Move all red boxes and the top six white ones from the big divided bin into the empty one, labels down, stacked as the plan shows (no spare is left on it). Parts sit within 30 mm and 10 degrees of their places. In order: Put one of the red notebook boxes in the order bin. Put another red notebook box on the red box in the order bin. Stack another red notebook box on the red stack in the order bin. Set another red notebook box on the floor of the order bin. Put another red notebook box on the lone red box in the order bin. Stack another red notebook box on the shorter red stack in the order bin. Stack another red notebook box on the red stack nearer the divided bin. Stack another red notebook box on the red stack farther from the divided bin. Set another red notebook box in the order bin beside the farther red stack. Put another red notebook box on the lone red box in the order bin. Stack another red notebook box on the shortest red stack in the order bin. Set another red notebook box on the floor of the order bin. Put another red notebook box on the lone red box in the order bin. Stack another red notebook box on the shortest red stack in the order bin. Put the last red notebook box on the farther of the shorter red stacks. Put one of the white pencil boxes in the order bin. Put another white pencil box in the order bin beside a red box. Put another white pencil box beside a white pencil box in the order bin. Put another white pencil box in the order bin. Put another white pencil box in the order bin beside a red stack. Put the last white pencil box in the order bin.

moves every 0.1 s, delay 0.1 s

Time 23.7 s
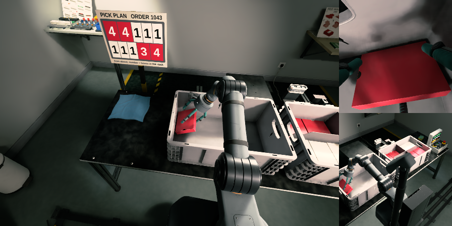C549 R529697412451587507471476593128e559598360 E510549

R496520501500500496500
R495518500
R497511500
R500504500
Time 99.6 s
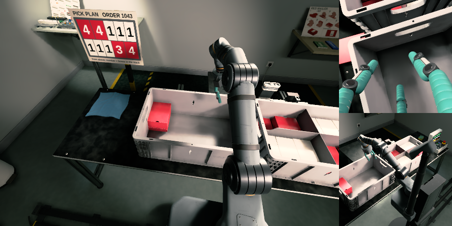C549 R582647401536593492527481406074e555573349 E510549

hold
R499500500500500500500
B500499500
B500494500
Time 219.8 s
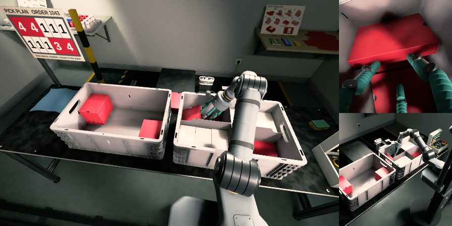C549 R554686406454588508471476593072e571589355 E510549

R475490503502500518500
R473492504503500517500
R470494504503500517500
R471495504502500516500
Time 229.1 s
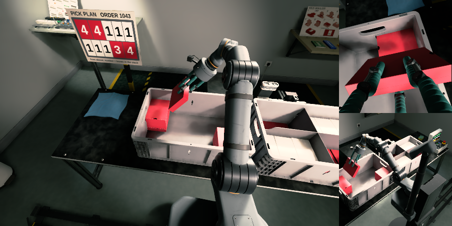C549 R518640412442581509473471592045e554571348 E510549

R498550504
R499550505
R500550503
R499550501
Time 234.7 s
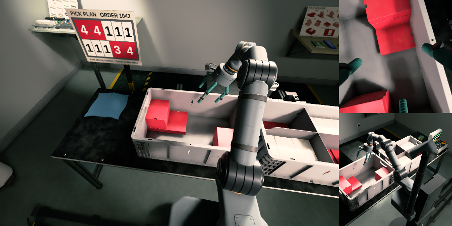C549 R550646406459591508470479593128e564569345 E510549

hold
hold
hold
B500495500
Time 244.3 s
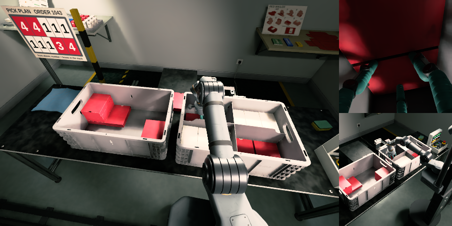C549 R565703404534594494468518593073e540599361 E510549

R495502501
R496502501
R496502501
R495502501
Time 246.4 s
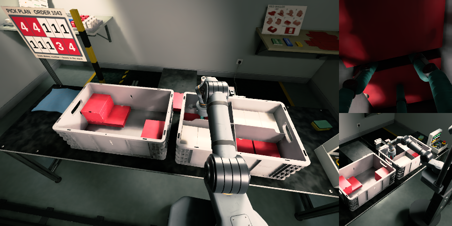C549 R562707405522598496467511594073e544600361 E510549

R493489500503500516500
R493484500503500520500
R492482501503500521500
R490483501503499520500
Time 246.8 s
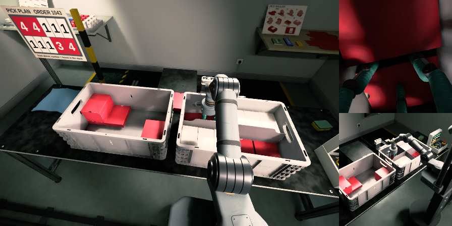C549 R562704405503600499466501594073e553594359 E510549

R487484501503500520500
R484484501503500520500
R482485502503500520500
R479487502503500520500
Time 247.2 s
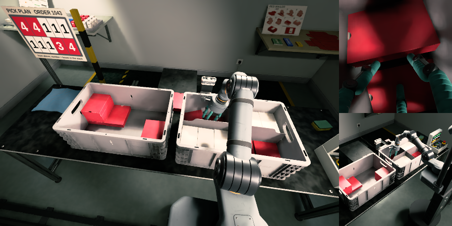C549 R560696405474596504468487594072e567590357 E510549

R477489503503500520500
R474491503503500520500
R472493504503499521500
R471496504503499520500
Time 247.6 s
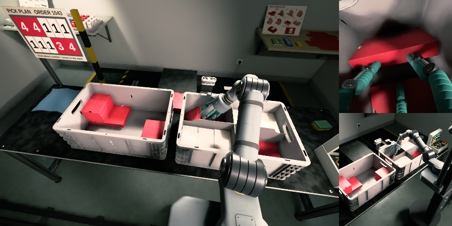C549 R553690407448585509474473593072e576593355 E510549

R472498504503500519500
R480496502502500514500
R492494500501500508500
R498495499
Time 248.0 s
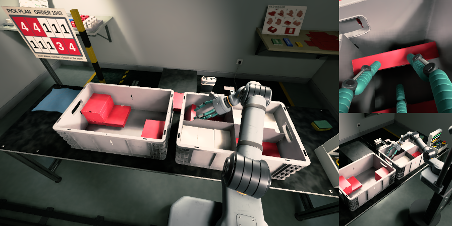C549 R544686408427567513482463591072e581600356 E510549

R501497499500500501500
hold
hold
hold
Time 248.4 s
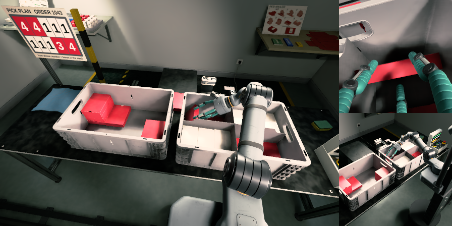C549 R544685408425565513483462591073e582600355 E510549

R500498500
R501497500
hold
hold
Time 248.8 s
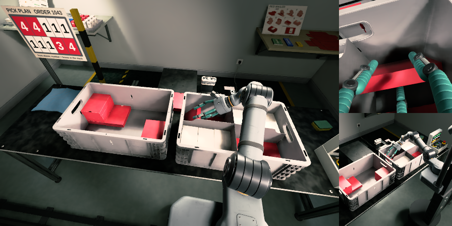C549 R544684408425565513483462591073e582600355 E510549

hold
R495507501499500494500
R491515501498500488500
R488520501498500485500
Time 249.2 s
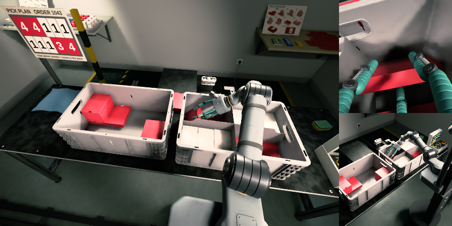C549 R543686408429569513481464591074e580599355 E510549

R492521501498500485500
R496513501498500490500
hold
hold
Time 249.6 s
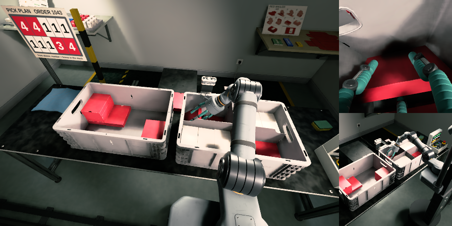C549 R541693408442581510476471592074e572596357 E510549

R500500500
R500500500500500500460
R500500500500500500460
R500500500500500500460
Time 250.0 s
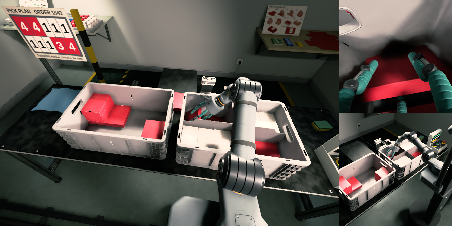C549 R541693408442581510475471592070e571596357 E510549

R499500500500500500460
R499500500500500500460
R500501500500500500463
hold
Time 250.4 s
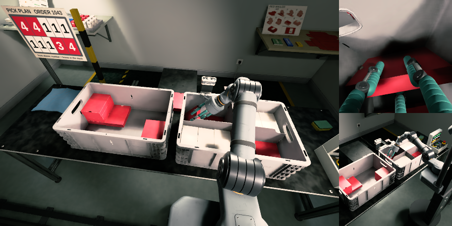C549 R540692408441580510476470592048e571596357 E510549

R501502500500500499500
R501500500
R503492499
R505483499
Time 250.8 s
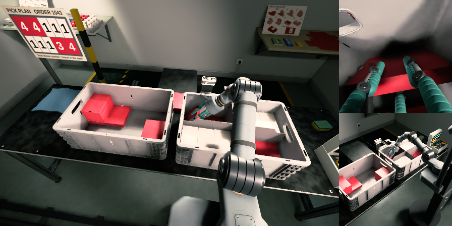C549 R541692408442581510475471592046e571596357 E510549

R505475499
R505472499
R503465500
R502457500
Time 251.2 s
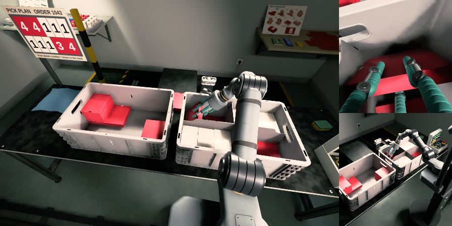C549 R543681408442581510475471592045e571588355 E510549

R502451500
R502448500
R501447500
R501447501
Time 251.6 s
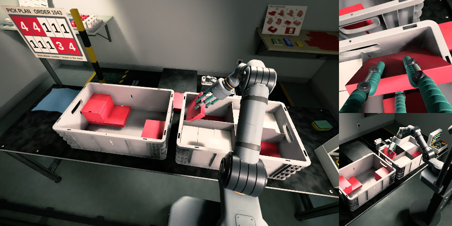C549 R544660408443581510475471592045e571577350 E510549

R501447501
R499449501
R488455502
R474463504500499501500
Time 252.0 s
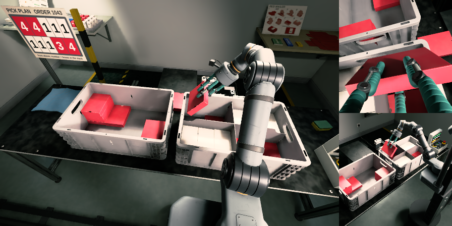C549 R543638408443581510475471592045e570570345 E510549

R461479506500498501500
R455494507
R462502507501499501500
R473501504
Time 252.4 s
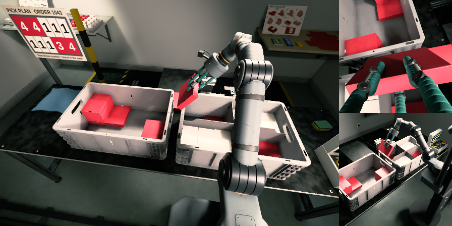C549 R527631410442581508473471592045e562569346 E510549

R487500502
R496499501500500500500
hold
hold
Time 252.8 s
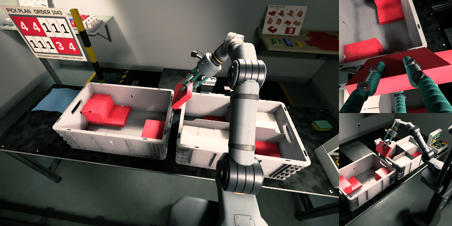C549 R522631411442581509473471592045e557569347 E510549

hold
B500505500
B499513500
B499523500
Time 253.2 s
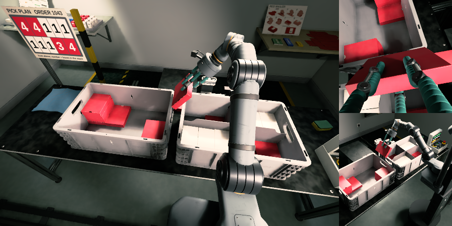C549 R522631411442581509473471592045e557569347 E510549

B499532500
B498540500
B498547500
B499554500
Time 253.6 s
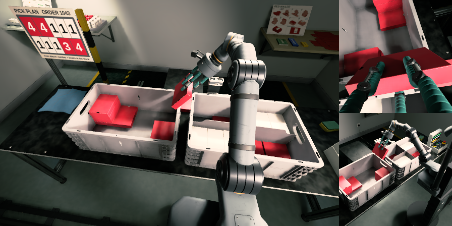C549 R522631411442581509473471592045e560569346 E510549

B498560500
B497564500
B498567500
B498569500
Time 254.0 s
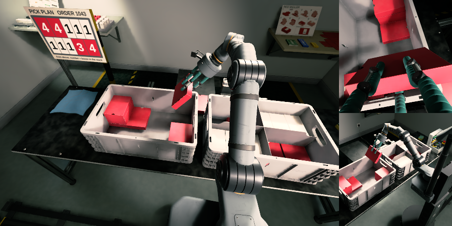C549 R522631411442581509473471592045e561569346 E510549

B497569500
B497568500
B498567500
B498564500
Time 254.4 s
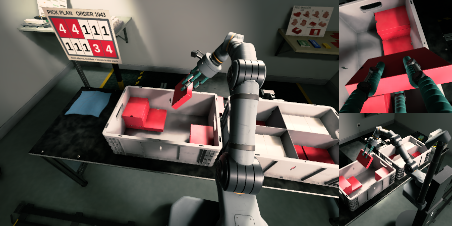C549 R522631411442581509473471592045e561569346 E510549

B497559500
R501499499 B498553500
B499547500
B498540500
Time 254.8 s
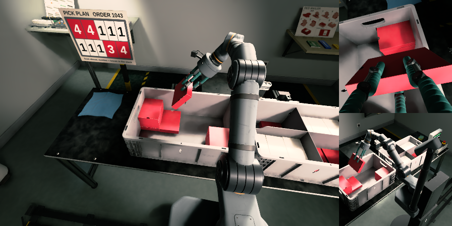C549 R522631411442581509473471592045e560569346 E510549

B498532500
B500523500
B500513500
hold
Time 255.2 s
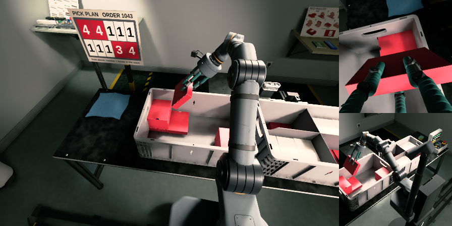C549 R522631411442581509473471592045e559569346 E510549

hold
hold
hold
hold
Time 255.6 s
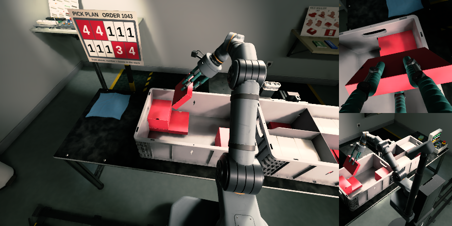C549 R522631411442581509473471592045e557569347 E510549

hold
hold
hold
R499515500
R498531501
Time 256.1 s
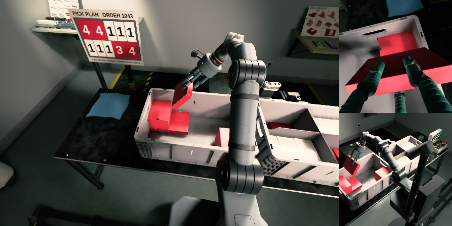C549 R522631411442581509473471592045e558569347 E510549

R498544503
R499549505
R499552504
R499551503
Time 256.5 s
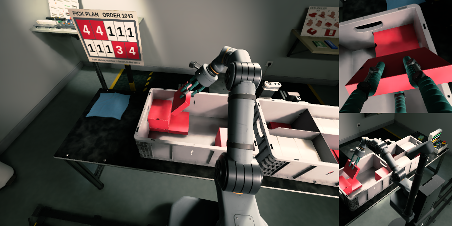C549 R521649412441581508473471592045e557574350 E510549

R498547502
R498541501
R499531500
R499523500
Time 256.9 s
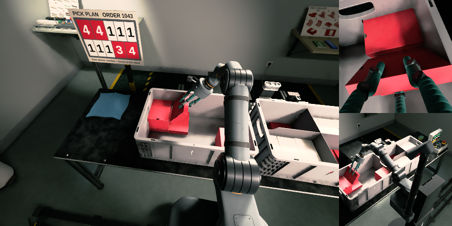C549 R520669413441581508473471592045e557583355 E510549

R499519500
R498519500
R498519500
R498517500
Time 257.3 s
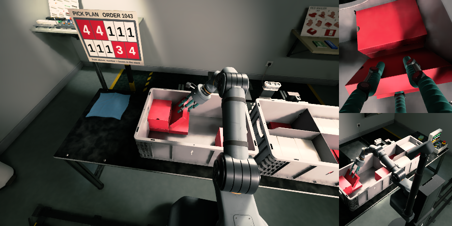C549 R519679414442581509473471592045e556589358 E510549

R499509500500500500500
hold
hold
hold
